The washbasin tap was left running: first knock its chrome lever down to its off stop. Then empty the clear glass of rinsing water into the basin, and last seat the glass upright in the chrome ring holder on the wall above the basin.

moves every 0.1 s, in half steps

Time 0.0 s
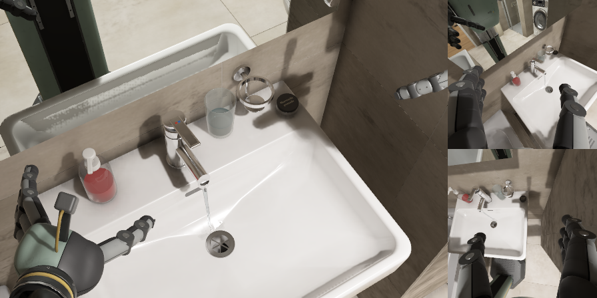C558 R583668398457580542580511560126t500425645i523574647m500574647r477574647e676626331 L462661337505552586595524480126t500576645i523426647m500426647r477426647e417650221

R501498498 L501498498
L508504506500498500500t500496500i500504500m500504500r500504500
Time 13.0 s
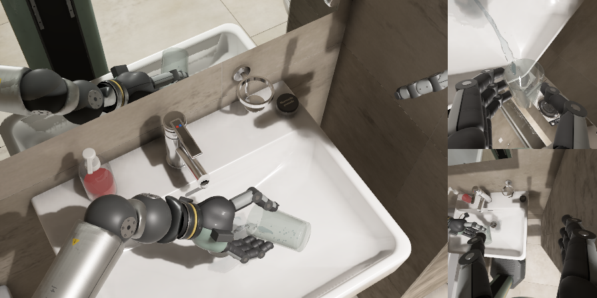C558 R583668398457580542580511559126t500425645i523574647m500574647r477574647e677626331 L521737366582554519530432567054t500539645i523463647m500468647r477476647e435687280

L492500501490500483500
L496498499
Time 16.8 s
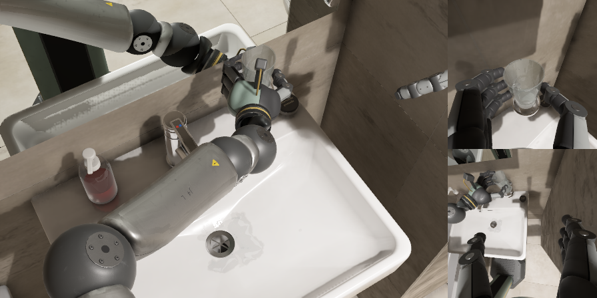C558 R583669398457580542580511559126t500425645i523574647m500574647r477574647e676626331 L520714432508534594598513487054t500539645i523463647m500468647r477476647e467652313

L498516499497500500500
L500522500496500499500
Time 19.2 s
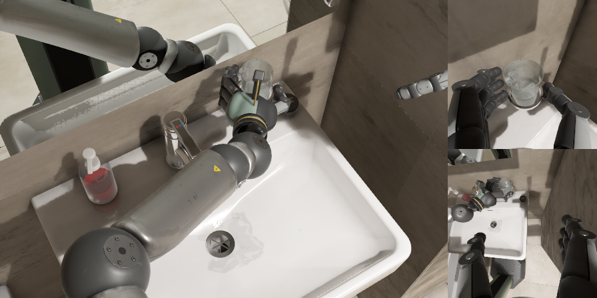C558 R583668398457580542580511559126t500425645i523574647m500574647r477574647e676626331 L520726434510540591598513484072t500547645i523455647m500458647r477464647e470658315

L499496494t500503500i500496499m500494499
L500494490i500500499
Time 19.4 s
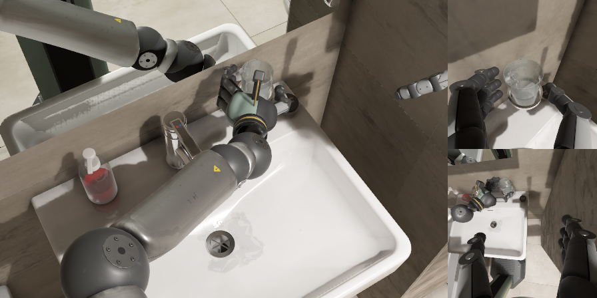C558 R583669398457580542580511559126t500425645i523574647m500574647r477574647e676626331 L520726433510540591598513484076t500549645i523453647m500455647r477457647e469658315

L498488479t500499500
L496482465i500501500
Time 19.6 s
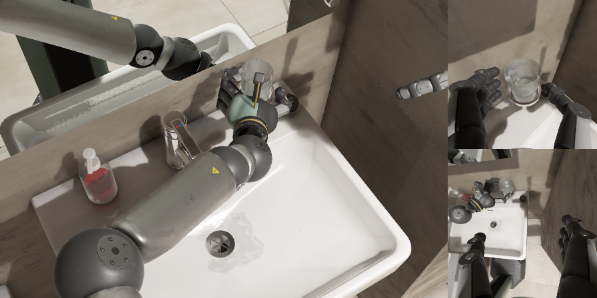C558 R583669398457580542580511559126t500425645i523574647m500574647r477574647e676626331 L520725431510540591598513484077t500549645i523454646m500454646r477455647e468657314

L493474445
L493470431498500499500
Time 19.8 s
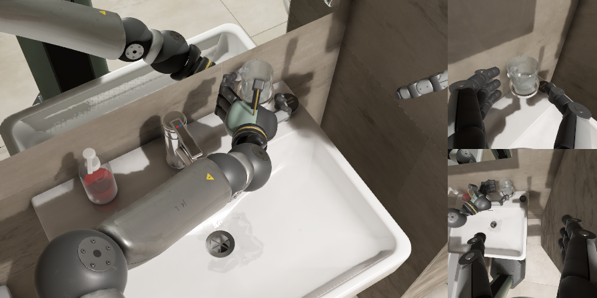C558 R583669398457580542580511560126t500425645i523574647m500574647r477574647e676626331 L519722424510540591598513484077t500548645i523454646m500454646r477455647e464653312

L492468425491498499500
L495474428482496497500
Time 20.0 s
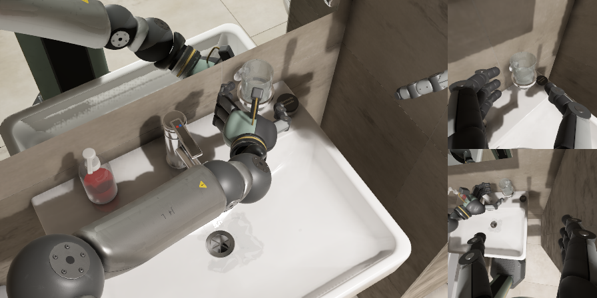C558 R583668398457580542580511560126t500425645i523574647m500574647r477574647e677626331 L518719416509543590598511484077t500548645i523454646m500454646r477455647e459649309

L498480434475494494500
L496486440469490492500
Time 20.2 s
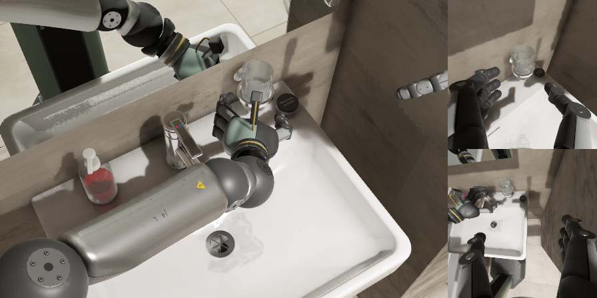C558 R583668398457580542580511560126t500425645i523574647m500574647r477574647e677626331 L518717411509550586599509485077t500548645i523454646m500454646r477455647e455646306

L495490445466490493500
L495488445466490493500
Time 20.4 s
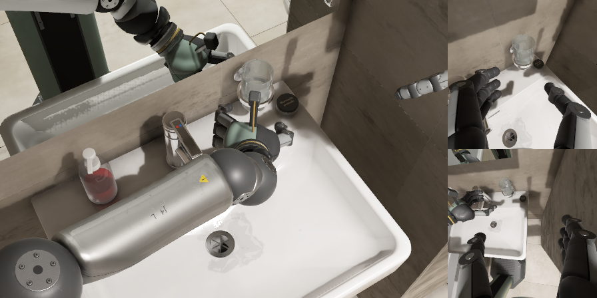C558 R583669398457580542580511559126t500425645i523574647m500574647r477574647e676626331 L518716403507562578599503489077t500548645i523454646m500454646r477455647e454643305

L496490455472492495500
L496492468481494496500
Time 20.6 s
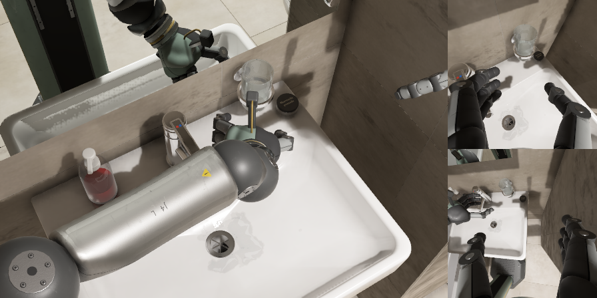C558 R583668398457580542580511559126t500425645i523574647m500574647r477574647e676626331 L517716399506569572600501491077t500548645i523454646m500454646r477455647e454641305

hold
L499498494
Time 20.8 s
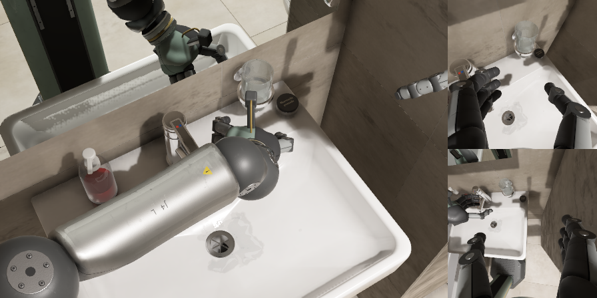C558 R583668398457580542580511560126t500425645i523574647m500574647r477574647e676626331 L517715398506570571600500492077t500548645i523454646m500454646r477455647e454640304

hold
hold
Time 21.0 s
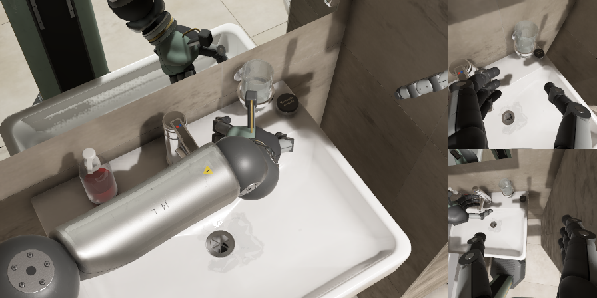C558 R583669398457580542580511559126t500425645i523574647m500574647r477574647e676626331 L517715398506570571600500492077t500548645i523454646m500454646r477455647e455640305

hold
hold
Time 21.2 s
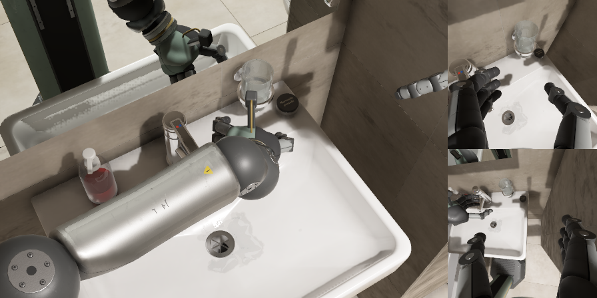C558 R583668398457580542580511559126t500425645i523574647m500574647r477574647e676626331 L517715398506570571600500492077t500548645i523454646m500454646r477455647e455640305

hold
hold
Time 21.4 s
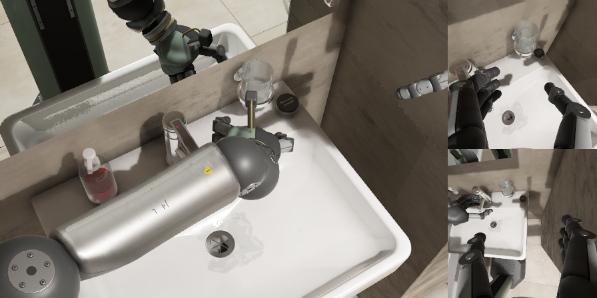C558 R583668398457580542580511559126t500425645i523574647m500574647r477574647e676626331 L517715398506570571600500492077t500548645i523454646m500454646r477455647e455640305

hold
hold
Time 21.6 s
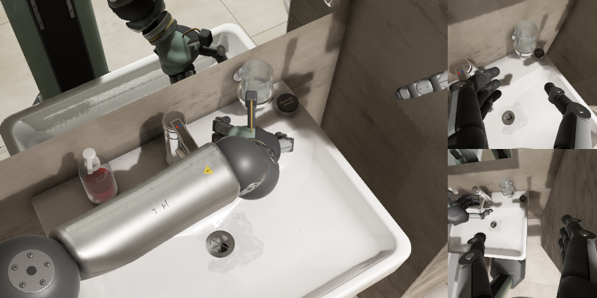C558 R583668398457580542580511559126t500425645i523574647m500574647r477574647e676626331 L517715398506570571600500492077t500548645i523454646m500454646r477455647e455640305

hold
hold
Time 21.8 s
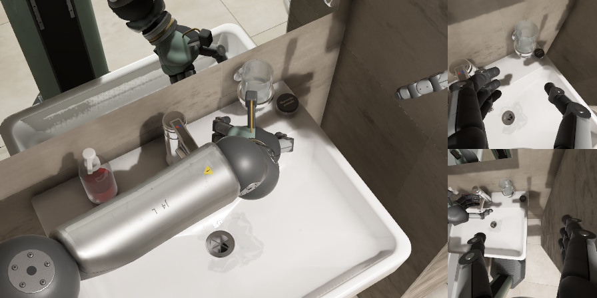C558 R583668398457580542580511559126t500425645i523574647m500574647r477574647e676626331 L517715398506570571600500492077t500548645i523454646m500454646r477455647e455640305

hold
hold
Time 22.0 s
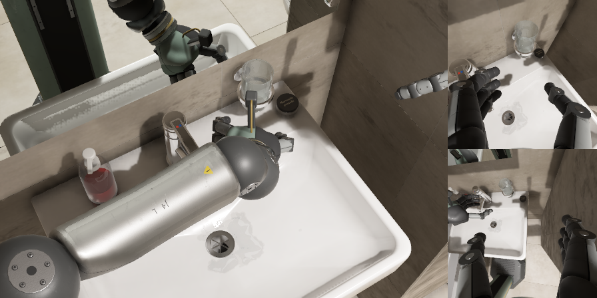C558 R583668398457580542580511559126t500425645i523574647m500574647r477574647e676626331 L517715398506570571600500492077t500548645i523454646m500454646r477455647e455640305

hold
hold
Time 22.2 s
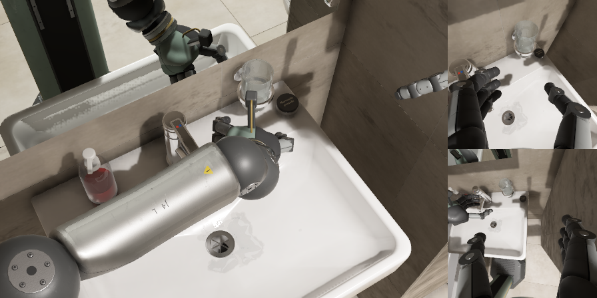C558 R583668398457580542580511559126t500425645i523574647m500574647r477574647e676626331 L517715398506570571600500492077t500548645i523454646m500454646r477455647e455640305

done
